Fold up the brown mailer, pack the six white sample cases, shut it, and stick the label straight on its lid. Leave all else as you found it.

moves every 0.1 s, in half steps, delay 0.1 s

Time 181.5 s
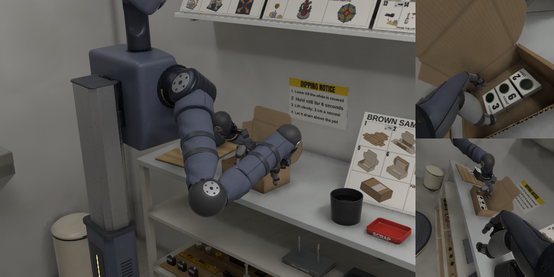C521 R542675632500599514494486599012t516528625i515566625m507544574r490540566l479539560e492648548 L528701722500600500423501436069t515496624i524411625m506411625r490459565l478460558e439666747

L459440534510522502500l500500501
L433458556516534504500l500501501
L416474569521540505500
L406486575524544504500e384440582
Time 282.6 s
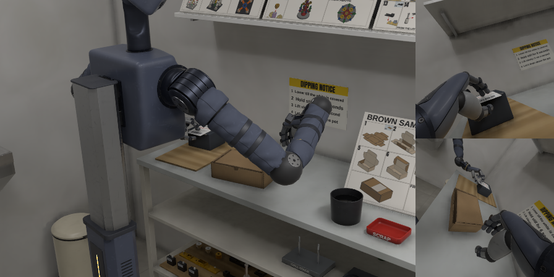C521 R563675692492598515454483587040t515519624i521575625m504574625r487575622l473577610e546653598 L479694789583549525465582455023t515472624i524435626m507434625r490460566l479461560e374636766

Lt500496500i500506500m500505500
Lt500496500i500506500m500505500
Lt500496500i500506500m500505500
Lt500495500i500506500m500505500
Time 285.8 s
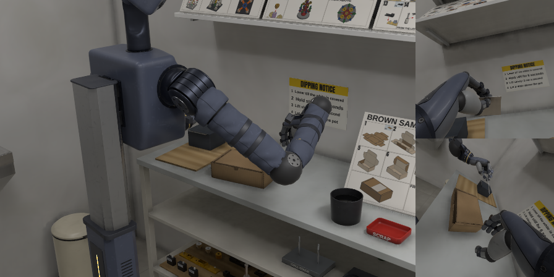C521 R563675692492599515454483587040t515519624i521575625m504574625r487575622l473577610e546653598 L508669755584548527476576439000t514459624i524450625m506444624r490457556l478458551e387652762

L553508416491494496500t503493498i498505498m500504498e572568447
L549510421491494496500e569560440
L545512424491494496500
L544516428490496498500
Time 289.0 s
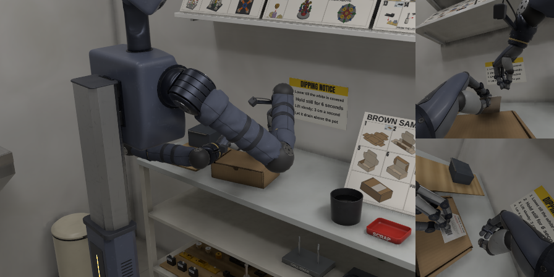C521 R552678725501600502494498600004t515537624i521556625m504556625r487557622l472559610e545657626 L529682718580547537488574434000t515459624i524450625m507445623r490457556l478458551e420679728

R459532507 L491524486
R457536508 L493524488
R455536510 L492526490
R455536508 L492528492
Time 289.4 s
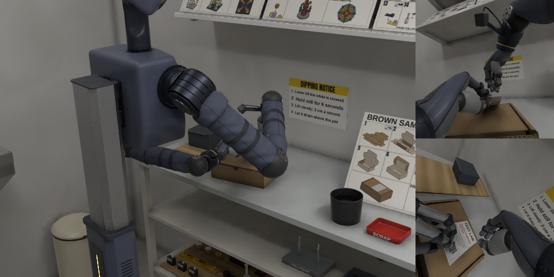C521 R543685727501600502495498600004t515537624i521556625m504557625r487557622l472559610e540661627 L527687715580547537488574434000t515459624i524450625m507445623r490457556l478458551e419680726

R457532506 L494524492t504493498i499504499
R472520504 L497514493
hold
R500502500
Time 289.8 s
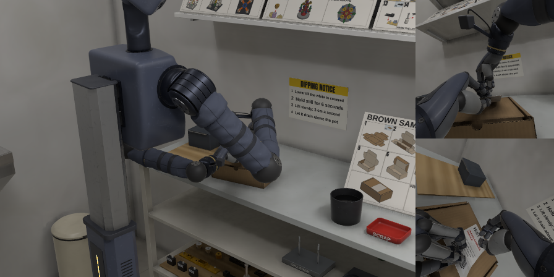C521 R535691728502600503495498600004t515537624i521556625m504557625r487557622l472559610e536665627 L526692713580547537488574434000t515459624i524449626m507445623r490457556l478458551e418681724

hold
hold
hold
hold
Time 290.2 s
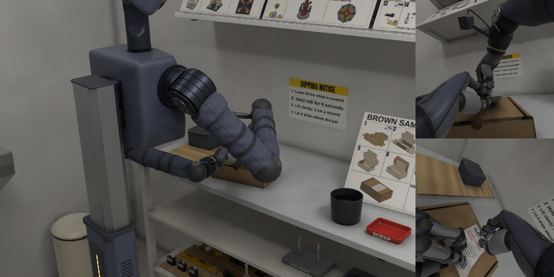C521 R535691728501600503495498600004t515537624i521556625m504557625r487557622l472559610e535665627 L526692713580547537488574434000t515459624i524449626m507445623r490457556l478458551e418681724

R500498498
hold
hold
hold
L500500502502504500500
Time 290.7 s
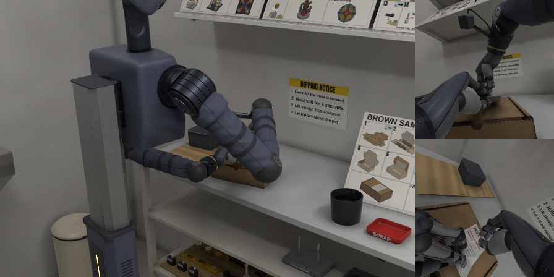C521 R536691728501600503495498600004t515537624i521556625m504557625r487557622l472559610e536665627 L526692713580547537488574434000t515459624i524449626m507445623r490457556l478458551e418681724

L497500503502508500500
L497500505500508500500e494492525
L497500503500508500500
L500498502500506500500
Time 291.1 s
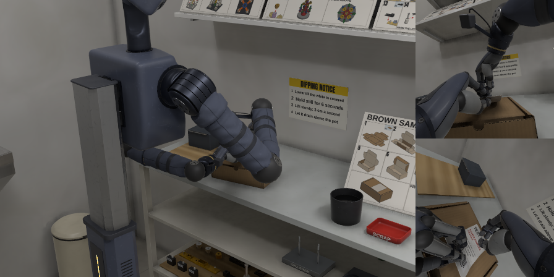C521 R536691728501600503495498600004t515537624i521556625m504557625r487557622l472559610e536665626 L526692714582547534485574435000t516459624i524449626m507445623r490457556l478458551e417680727

hold
L500500500i499506498m499503499
hold
hold
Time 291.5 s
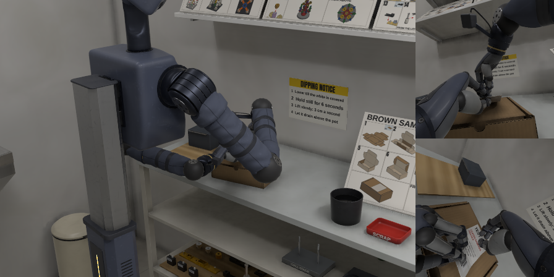C521 R536691728501600503495498600004t515537624i521556625m504557625r487557622l472559610e536665626 L526692714582547532483574436000t516459624i524449626m506445623r490457556l478458551e417679729

hold
R500514500
R500526500500502500500
R500526500
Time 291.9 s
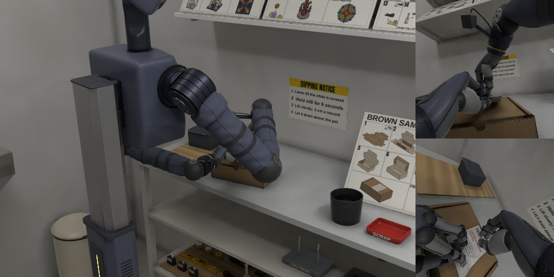C521 R536692728501600502495498600004t515537624i521556625m504557625r487557622l472559610e535665626 L526692714582547532483574435000t516460624i525450626m506445623r490457556l478458551e417679729

R500520500
R500516500
R500516500 Lt502491498i499504499
hold
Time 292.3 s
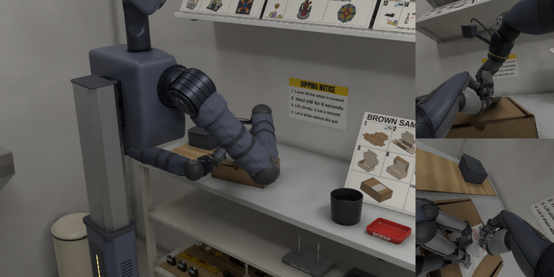C521 R536696728501600503496497600003t515538624i521556625m504557625r487557622l472559610e534666626 L526692714582547532483574436000t516460624i524450626m506445623r490457556l478458551e417679729

R500514498 Lt502490496m500504498
Rt501507498i500497499m500498499 Lt502491497
Rt501513496i500494498m500497499 Lm500504498
Rt502516494i500492497m500496498 Lt502493497i499502499m500503498
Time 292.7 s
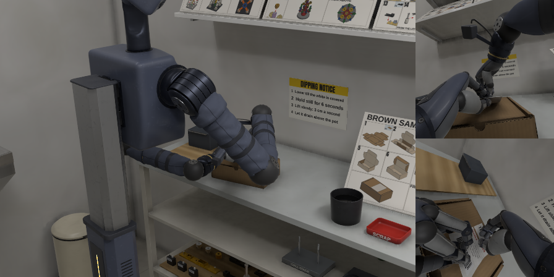C521 R536696728502600503496497600004t515537624i521556625m504556625r487557622l472559610e534666626 L526692714582547532483575436000t515460625i525450626m506445624r490457556l478458551e417679729

Lt501498499i500501500m500501500
Rt502509497i500496499m500499500 Lt500501500i500499500m500499500
Rt502507497i499497499 Lt500502500i500497501m500497500
Rt501506498i499498499 Lt500503500i501495501m500496500
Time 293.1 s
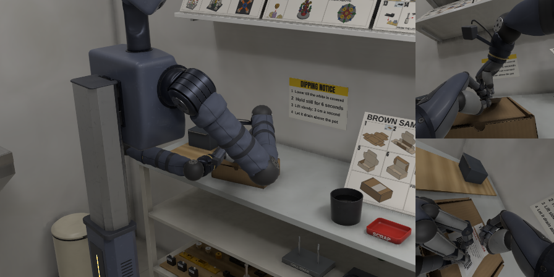C521 R536697728501600503496497600000t515544622i521552623m504553623r487557622l472559610e534666625 L526692714582547532483575436000t515461625i525451625m506445624r490457556l478458551e417679729

Rt501504499i500499500 L500500500t501503500i502491502m500495500
Rt501502499m500501500 Lt501508499i501485500m500491501r500502504l500501504
Rt501502500i500500501m500501501 Lt501509500i500487500m500494502l500501503
R500510498t501501500 Li499491499m500498502r500502507l501502505
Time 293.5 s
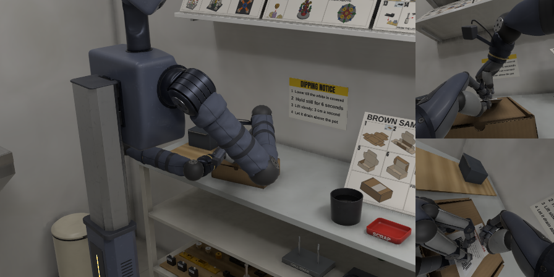C521 R536697728501600503496497600000t515543622i521552624m504553624r487557622l472559610e534666625 L526692714582547532483575436010t514466625i525444627m506439624r490457557l478459552e417679729

Rt501500501m500501501 L499498498t502505500i499497499r500500504l500500503
Ri500502500 Lr500500504l500500503
Rt501499501m500502501 L496500493t503502500r500500502l500500503
Rt501498501i500502501 L493500488t504500500r500500502l500500502
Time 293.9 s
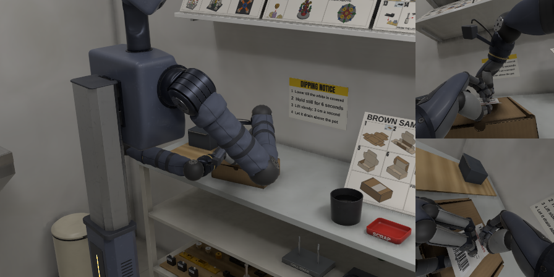C521 R536696728501600503495497600000t514543623i521552624m504553624r487557622l472559610e534666625 L526692714582547532483575436021t513473624i524436625m506436626r490459563l478460557e417679729

Rt501497501i500501501 L490498483r500500502
L486498482t504499500r500501501l501500501
Ri500502500 L479496483t504499500r500501501
Rt498499500m500501500 L472494487
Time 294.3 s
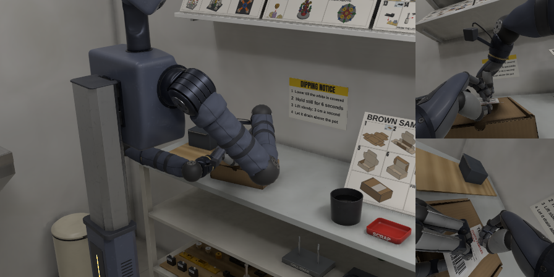C521 R535696728501600503495497600000t517540624i521554625m504555625r487557622l472559610e534666626 L524692712582546533483575436021t514472624i524436625m506436626r490459566l478460559e416680728

L464490496t503499500l500501501
L453484509
R502514499498500500500t496498501i500501501 L444478528t499498500
R501502502500500500500t495497501m500501500 L504502501t498499500
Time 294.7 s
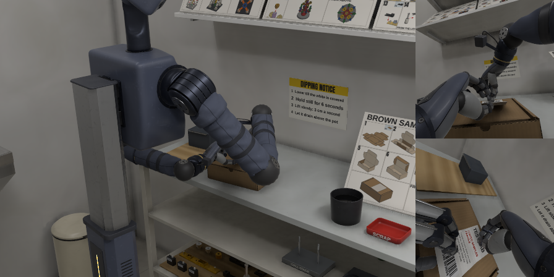C521 R535696728501600503496497600001t518540624i521555625m504556625r487557622l472559610e534666626 L516689711582547532483575436020t517471624i524436625m506437626r490460566l479461560e409679729

Rt495496501
Rt496497500i500501500
hold
hold
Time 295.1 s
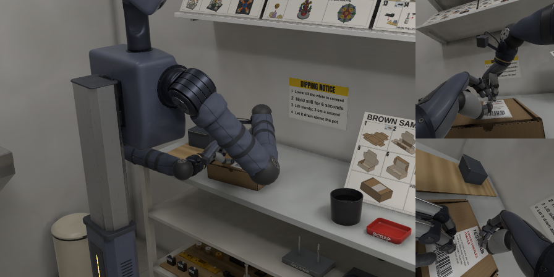C521 R536696728501600503496497600003t515538624i521556626m504556625r487557622l472559610e534666626 L517689711582547532483575436019t515470624i524436625m506437626r490460566l479461560e409679729

hold
R500510498498500500500 L470486522
R501514494496500499500t500498501 L441472542e443474550
R501516496t500498501 L433460556e436464563
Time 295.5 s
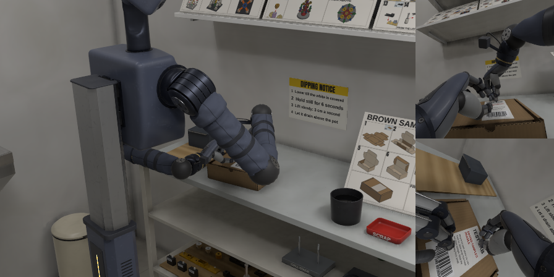C521 R535696728501600503496497600004t513537624i521556625m504557625r487557622l472559610e534666626 L514688713582547532483574436019t515470624i524436625m506437626r490460566l479461560e406678730

Rt501497501i500499500 L439450566499500498500e438458563
L443444569e437450565
Rt502498501 L450444566500500500500
L472466541
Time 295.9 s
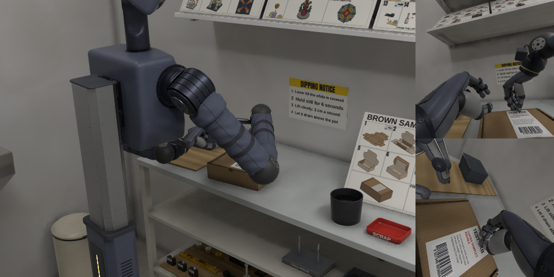C521 R535696728502600502496498600004t513537624i521556625m504557625r487557622l472559610e534666626 L499677726583546531483574435019t515470624i524436625m506437626r490460566l479461560e392669745

Rt502498501 L492490515
Rt503498501
hold
Ri500499500
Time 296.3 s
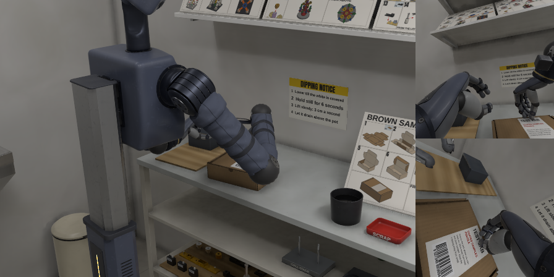C521 R535696728502600502496498600004t513537624i521557626m504557625r487557622l472559610e534666626 L495673731583546531483574435019t515470624i524436625m506437626r490460566l479461560e387664749

Rt503497501
Rt504497501
L503502503
hold
hold
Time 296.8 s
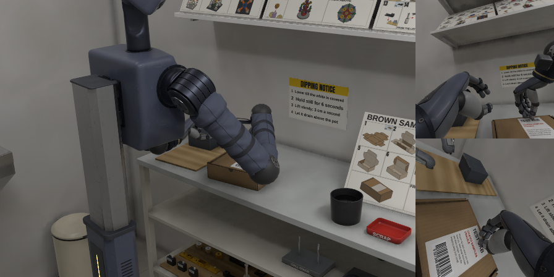C521 R536696728502600502496498600004t514537625i521556626m504557625r487557622l472559610e534666626 L495673732583546532483574435019t515470624i524436625m506437626r490460566l479461560e387664749

L502502500
Rt504497500
R499510496t505497500
R499498496i500500499
R494492488498502500500t501499500
R485488478500506500500t498502500
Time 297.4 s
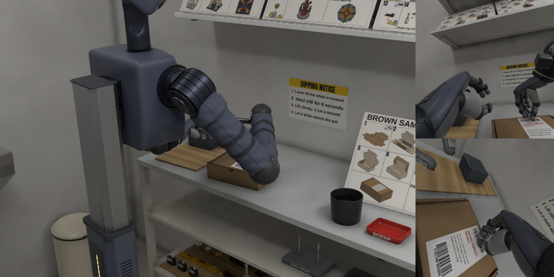C521 R535696728501600501495499600006t518535624i521556625m504557625r487557622l472559610e534666626 L495673732583546531483574435019t515470624i524436625m506437626r490460566l479461560e387664749

R473490467500508500500t497502500i500501501
R467494464500508500500t497502500
R474502471500506502500
R489512485
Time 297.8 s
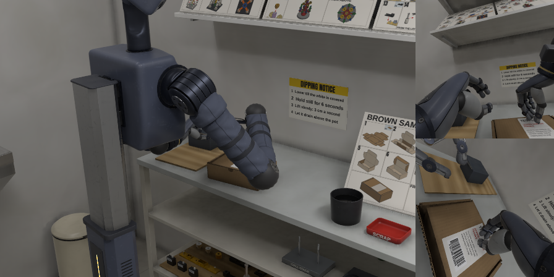C521 R530694722502600501501499600005t516537624i521557626m504557625r487557622l472559610e532668620 L495673731583546531483574435019t515470624i524436625m506437626r490460566l479461560e387664749

R499516498
R500518500
R500506500
R499492498
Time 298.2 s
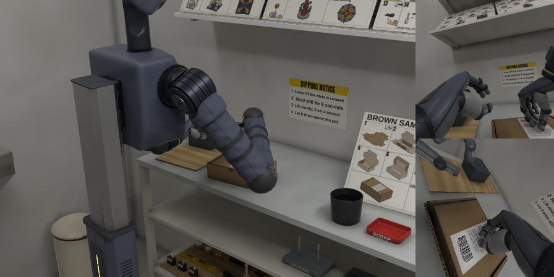C521 R529696720501600502502498600004t515537624i521556625m504557625r487557622l472559610e531669618 L495673732583546531483574435019t515470624i524436625m506437626r490460566l479461560e387664749

R492484490
R481486475
R478500472
R486510482
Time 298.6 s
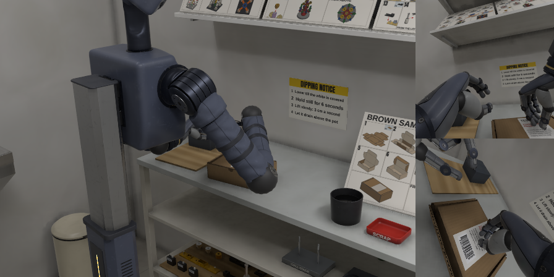C521 R527694717501600501502499600004t515537624i521556626m504557625r487557622l472559610e531669616 L496673732583547531483574435019t515470624i524436625m506437626r490460566l479461560e387664749

R496516493
R500518500
R500508500
R500490498
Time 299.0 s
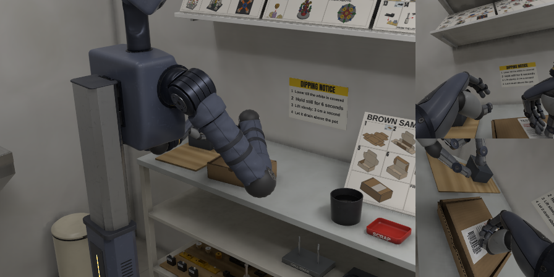C521 R525697715501600502502498600004t515537624i521556625m504557625r487557622l472559610e530670613 L495673732583546531483574435019t515470624i524436625m506437626r490460566l479461560e387664749

R492484490
R481486475
R478498470
R486508482
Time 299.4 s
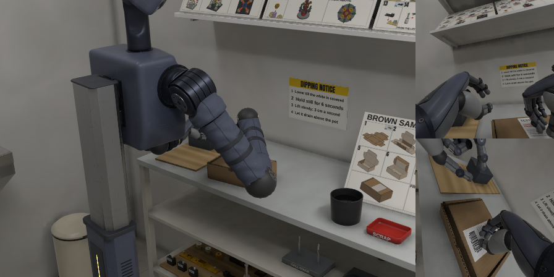C521 R523694712501600501502499600004t515537624i521556626m504557625r487557622l472559610e530670611 L496673732583547531483574435019t515470624i524436625m506437626r490460566l479461560e387664749

R493516494
R500520500
R502516500
hold
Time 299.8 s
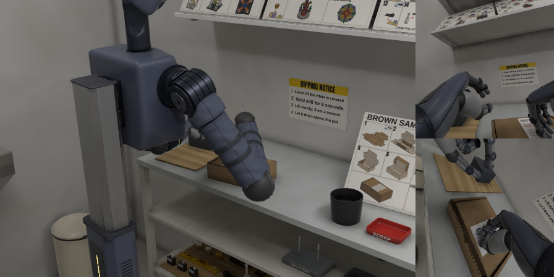C521 R521697710501600501502499600004t515537624i521556625m504557625r487557622l472559610e528670608 L495673732583546531483574435019t515470624i524436625m506437626r490460566l479461560e387664749

hold
hold
R500506500i500501500
R500502500
R500496500
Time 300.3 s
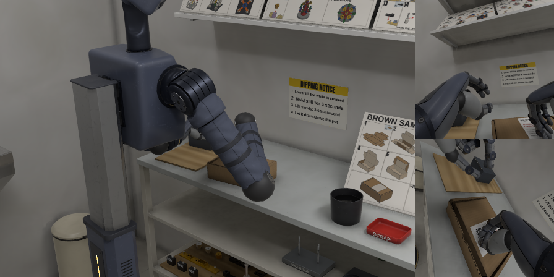C521 R521697710501600501502498600004t515537624i521556625m504557625r487557622l472559610e528670608 L495673731583546531483574435019t515470624i524436625m506437626r490460566l479461560e387664749

R500492500
R500486500
R500482500
R500472500
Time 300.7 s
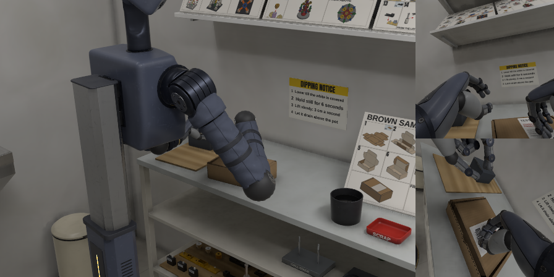C521 R521695710501600501502499600004t515537624i521557625m504557625r487557622l472559610e529670609 L495673732583546531483574435019t515470624i524436625m506437626r490460566l479461560e387664749

R500464500
R500474500
hold
hold
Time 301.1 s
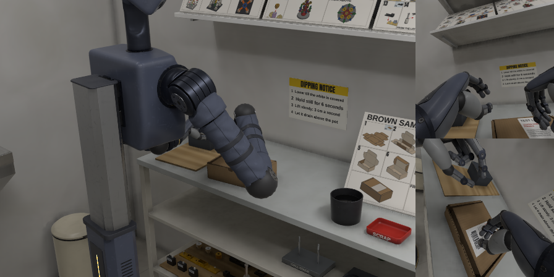C521 R521689710501600501502499600004t515537624i521557625m504557625r487557622l472559610e530669611 L495673732583546531483574435019t515470624i524436625m506437626r490460566l479461560e387664749

hold
R523468479t500491500i500508500m500508500r500508500l500507500 L488492499t500509500i500491500m500491500
R549440458t500483500i500517500m500515500r500512499l500515500 L475484500t500517500i500483500m500483500
R562438447504492501500t500476500i500523500m500519500r500524500l500521500 L471482499t500519500i500481500m500481500
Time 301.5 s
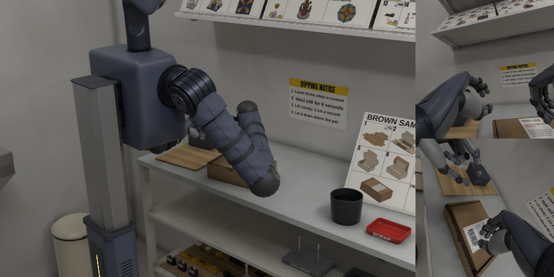C521 R525684707501600501502499600013t515533625i521561625m504561625r487561622l472563610e532668610 L494672732583546531483574435028t515474624i524431625m506432626r490460566l479461560e387664749

R571448445506480501500t500480500i500520500m500520500l500516500 L471484499
R582460441510468502500r500513500l501511499 L471484499
R590470439514460503500r500506499l501506499e528448426 L473484500
R595476438515456506500l500505500e518454441 L473482500
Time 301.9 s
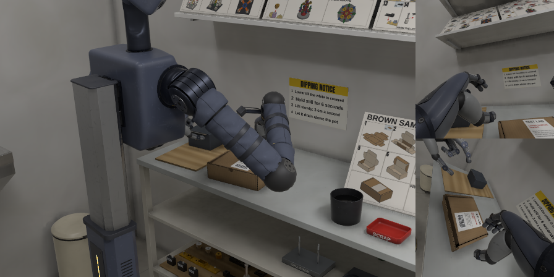C521 R542674695499600507484493598058t515511625i521584625m504583625r487583622l473583609e542657596 L487668732583546531483574435060t515490624i524416625m506416626r490460566l479461560e381660751

R589478443515456506500e515464464 L475484500
R555484468512472503500e509480486 L485492501
R516494492 L496498501
R500500500
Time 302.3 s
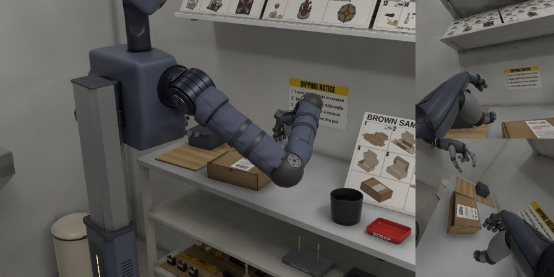C521 R557670685493598516460482590059t515509625i521584625m504584625r487585621l473587610e545650588 L483666731583547531483574435060t515491624i524416625m506416626r490460566l479461560e378656752

hold
hold
hold
R500502500 L500500498
